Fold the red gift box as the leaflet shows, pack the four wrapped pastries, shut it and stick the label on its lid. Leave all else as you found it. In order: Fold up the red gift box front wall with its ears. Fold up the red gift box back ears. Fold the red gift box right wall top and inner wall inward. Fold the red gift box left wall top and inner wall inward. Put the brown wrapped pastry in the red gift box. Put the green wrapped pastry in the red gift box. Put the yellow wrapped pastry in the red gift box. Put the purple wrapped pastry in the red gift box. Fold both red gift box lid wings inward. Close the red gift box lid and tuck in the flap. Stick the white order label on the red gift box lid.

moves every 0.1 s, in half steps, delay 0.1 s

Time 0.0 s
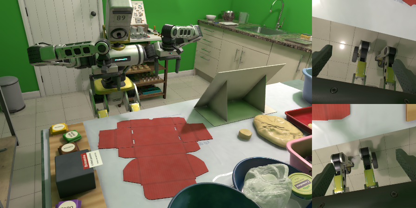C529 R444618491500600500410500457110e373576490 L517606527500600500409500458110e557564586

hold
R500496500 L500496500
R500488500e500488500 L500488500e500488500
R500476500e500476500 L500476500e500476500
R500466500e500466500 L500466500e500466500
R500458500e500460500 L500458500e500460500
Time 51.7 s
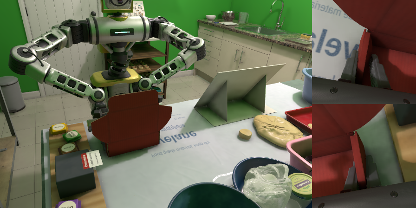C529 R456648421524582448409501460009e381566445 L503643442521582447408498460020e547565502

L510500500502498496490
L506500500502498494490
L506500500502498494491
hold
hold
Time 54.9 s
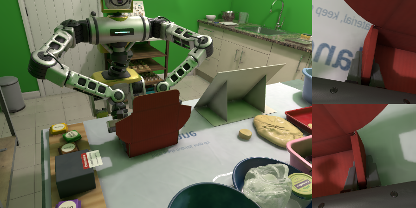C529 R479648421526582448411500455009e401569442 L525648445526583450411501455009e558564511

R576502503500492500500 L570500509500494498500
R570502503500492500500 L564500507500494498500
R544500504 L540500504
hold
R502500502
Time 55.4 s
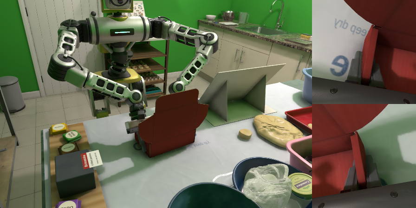C529 R497648422528582450413500451009e417571443 L542648448528582451413501451009e565562520

hold
R500502502500498500517 L498500500498498500513
hold
L500504500
R500502498500498500500
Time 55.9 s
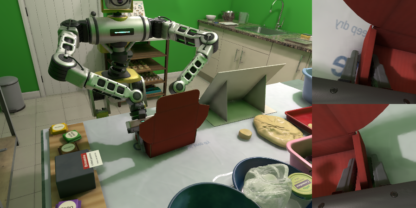C529 R497648422529582450413500450026e417571443 L542648448528582450413500451022e565562520

R498494500500498500509 L498498500500500500513
R490458510 L494478510
R487418521 L489452518
R485396521 L491436518e510458512
R481398513502502500500 L494434510
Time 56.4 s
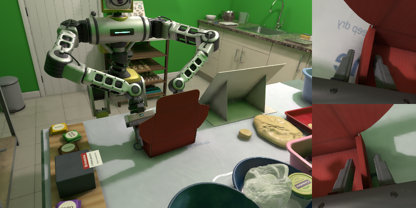C529 R495639424529582450414500449035e413565442 L540642450528582450413500451035e567559522

R448426502506504504500 L496436506
R410458494510504506500 L496436510502500500500
R387484489512504505500 L495438520504500502500
R377500487514504507509 L495442532508500504500
R375510489516504509500 L498452548512500505500
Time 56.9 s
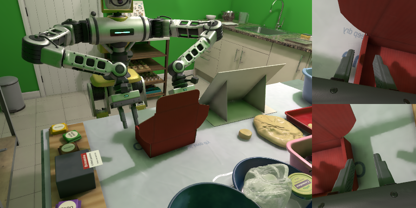C529 R477622425526585455412501452035e394554441 L539624453528583451413500451035e570548527

R376512491514506507513 L498462560514500509500
R378514493514506507500 L499468568518500509500
R378514495514504507514 L499470570518500509500
R378516495514504507500 L499472572518500511500
R380520497514506507509 L499472572520500511500
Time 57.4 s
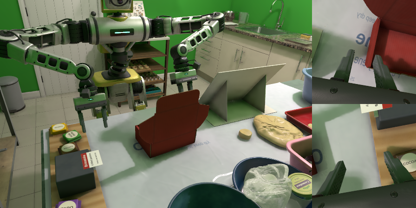C529 R443625422518592466410501455071e365553451 L539613470521591463413500451035e574541540

R396538496512504507500e442502548 L499470572520500509500e508484552
R418554497508504506500 L499472566518498509500e508486552
R454538498504502504500 L500484542
L501496514504500502500
R500500498
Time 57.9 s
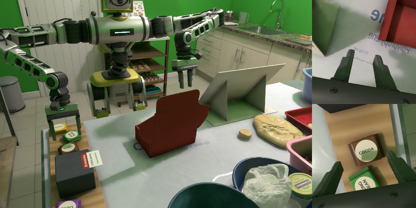C529 R418634421512596475409500458080e351555462 L538606487513596477413500451035e577538554

hold
hold
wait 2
R502498500
hold
hold
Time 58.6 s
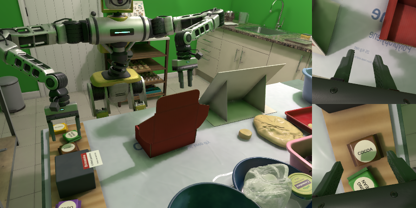C529 R419634421512596474409500458080e351555462 L538606487513597478413500451035e577538553

hold
R502542490500486500497
R501578480502476502500
R501570482502482502497
R502538492
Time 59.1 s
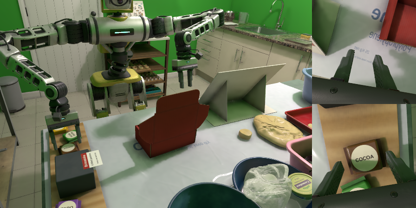C529 R419644419514596477414500449074e354557459 L538606487513597478413500451035e577538553

R502514498
hold
hold
R500500500500500500480
hold
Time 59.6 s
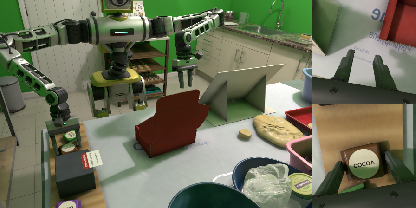C529 R420647418514596477415500448057e356558458 L538606487513597478413500451035e577538553

hold
hold
R500500500500500500496
hold
R498500500
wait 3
R498450502
R500402506
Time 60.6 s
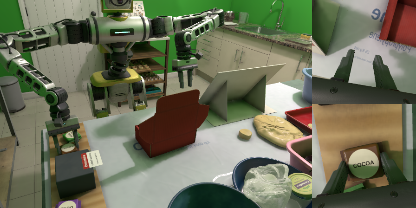C529 R419647418514596477415500448057e354557459 L538606487513597478413500451035e577538553

R516388509
R539402512500500500500
R571438515500502500500e535476469
R601474520e574478441
R615494521
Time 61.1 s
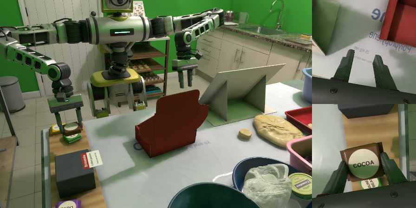C529 R428624421514596477414500448057e355552458 L538606487513597478413500451035e577538553

R615498521
R613498523
R615500523500502498500
R615500523
R615500525e615498477
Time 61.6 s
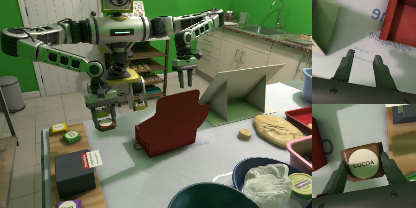C529 R459623427514596477414500449057e382550443 L538606487513597478413501451035e577538553

R613500525500502500500
R613498525
R613500525
R613500525
R613500525
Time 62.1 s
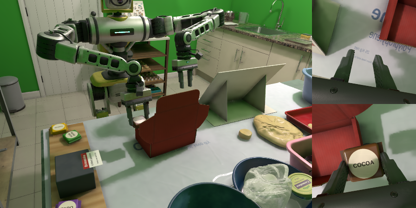C529 R491623434513596477413500450057e414551441 L538606487513597478413501451035e577538553

R615500525498502498500
R613504525
R607512524
R577544515
R542578504
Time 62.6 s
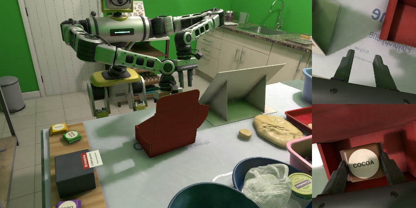C529 R521624442513596476413500452057e444556452 L538606487513597478413501451035e577538553

R516596495
R506594492
R502572490500500500500
R500544490
R502522492
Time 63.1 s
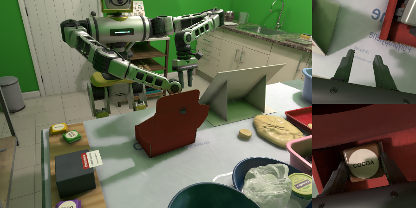C529 R528647441513596476412500452057e453571462 L538606487513597478413500451035e577538553

R502510494498500500515
hold
R498500500500500500500
R498500500
hold
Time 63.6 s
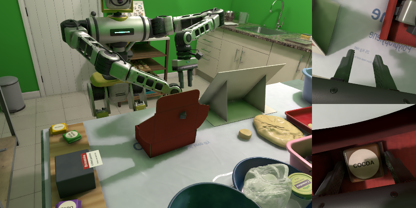C529 R528649441513596476412500452072e453572463 L538606487513597478413500451035e577538553

hold
R498444506
R490390510
R464380507500498500500
R436404507
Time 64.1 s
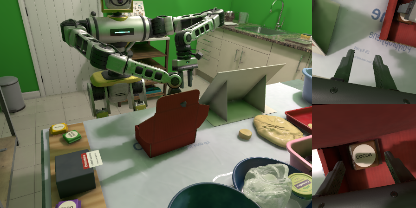C529 R525632442513596476413500451072e447561455 L538606487513597478413500451035e577538553

R406442502502496500500
R384478497502494500500
R374494495500492502500
R372498495500492502500
R372498497502494502500
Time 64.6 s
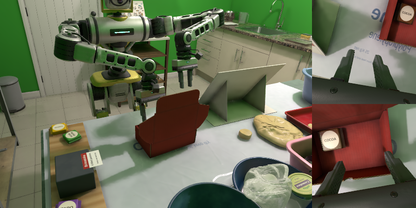C529 R495624442515596476416500446072e418552442 L538606487513597478413500451035e577538553

R372498495502494502500
R370498495500494502500
R372500497500494500500
R372502497500494500500
R372504499500492502503
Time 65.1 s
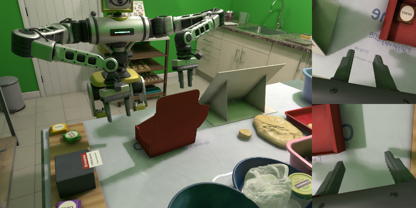C529 R463623441517596477419500442072e390550442 L538606487513597478413500451035e577538553

R372510501502492502500e372498557
R374514503502494502500e371508573
R374516505500494502503e378516589
R378520505500494502505
R394538504500496500500
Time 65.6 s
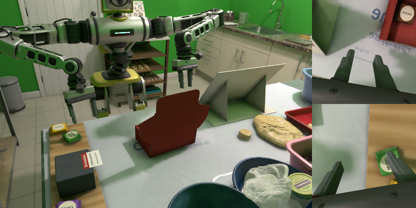C529 R429626441518596479423500436081e354552459 L538606487513597478413500451035e577539554

R416556505500496500500
R452540502
R484514501
L500500500
hold
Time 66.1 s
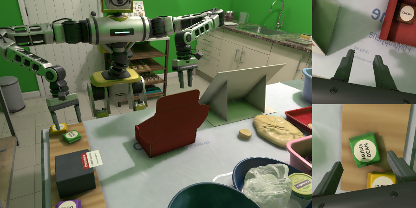C529 R414635442518596479425500434080e340556475 L538606487513597478413500451035e577538553

hold
hold
R506538490500498500500
R509572480500494500494
R509566484
R506536492
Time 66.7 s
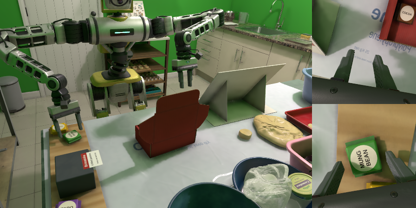C529 R415644439518596480426500432074e344556470 L538606487513597478413500451035e577538553

R502514500500500500500
hold
R500500500
R500500500500500500480
hold
hold
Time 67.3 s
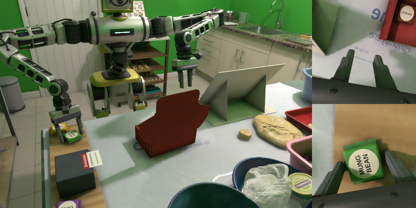C529 R416647438519596480426500432058e346557467 L538606487513597478413500451035e577538553

hold
hold
R500500500500500500496
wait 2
R498446502
R500396502
R522386503500502500500
R550402500500504500500
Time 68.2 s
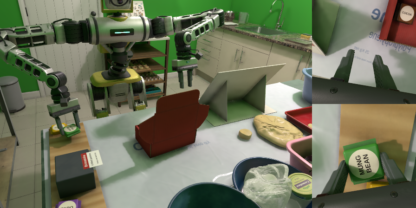C529 R416633439519596479426500433058e342555472 L538606487513597478413500451035e577538553

R584440493500506502500
R612478487500508502500
R624496487500508500500
R624498487500508498500
R624498489500510498500e625490433
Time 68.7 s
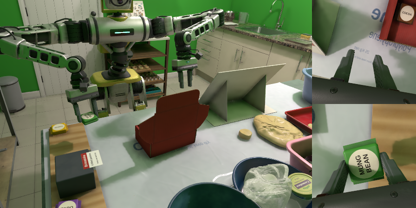C529 R443623437516596479422499438058e367551450 L538606487513597478413501451035e577538553

R624500489500510498500
R624500489500508498500
R624500489500508498500
R624500489498508500500
R624500491498508500500
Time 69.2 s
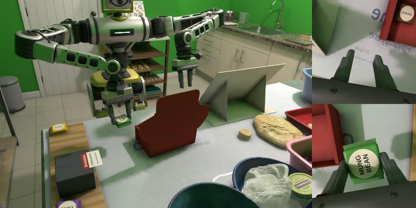C529 R477623434515596478417500445058e403552440 L538606487513597478413501451035e577538553

R624502489500510498500
R618508489500508498500
R588540490498506498500
R554576490498504498500
R526598489
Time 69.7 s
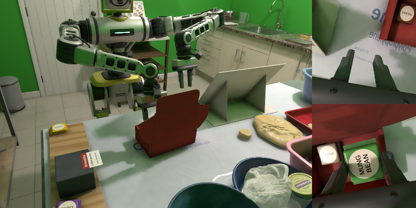C529 R505626432513596477413499451058e427556444 L538606487513597478413500451035e577538553

R508600490
R500576490
R500546490
R502522492
R500510494500500500514
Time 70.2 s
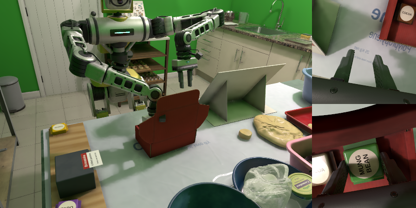C529 R508648430513596476412500452058e434569448 L538606487513597478413500451035e577538553

hold
hold
R500500500
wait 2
R498444506
R491390512
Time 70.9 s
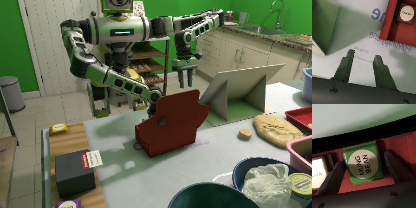C529 R508648430513596476412500452072e433567448 L538606487513597478413500451035e577538553

R467380515
R441404518502500502500
R409442520506502504500
R385476523506504504500e395468480
R375494523506502504500
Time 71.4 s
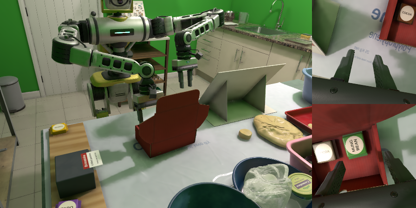C529 R493624434512597478412500452072e413553441 L538606487513597478413500451035e577538553

R375498523506502504500
R373500523508502506500
R373498523508504506500
R373500523506504504500
R375504525506502504503
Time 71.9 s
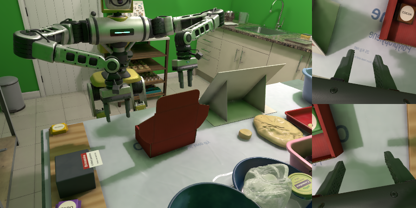C529 R463623440510598483411500454072e388551442 L538606487513597478413500451035e577538553

R375508525506502504500
R375510525506502506500
R375512525506502506500
R375514525506502504504
R375514527506502504500
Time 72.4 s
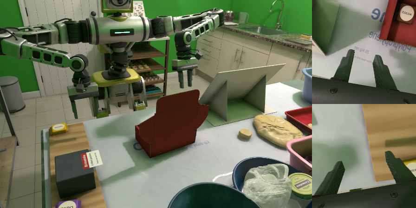C529 R425625447506599488410500456079e349554464 L538606487513597478413500451035e577538553

R381516527506502504500
R397534522506502504500
R417550517504502504500
R452536510
R484512503
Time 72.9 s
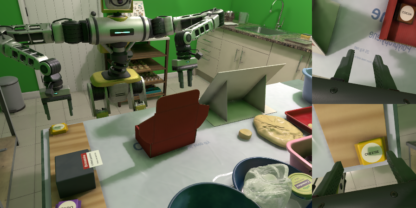C529 R399632452504600492410500457079e335556486 L538606487513597478413500451035e577538553

hold
hold
R500542496
R500580492500500500495
R500570494
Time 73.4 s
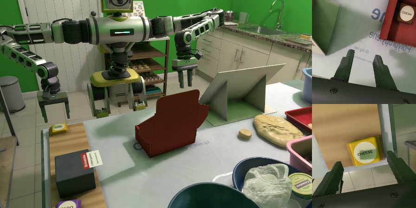C529 R397637452503600492410500457079e335556486 L538606487513597478413500451035e577538553

R500538498
R500514500
R500504500
hold
R500500500500500500480
